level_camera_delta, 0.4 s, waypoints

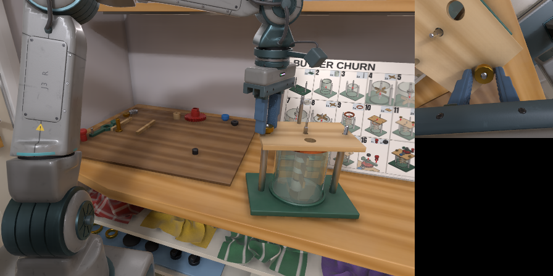R 122 214 533, 0 100 0, -69 0 -72, 33. Base. Camera 390, 0 42 91, 100 0 0

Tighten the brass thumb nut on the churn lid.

R501500499500394501500 B500500500
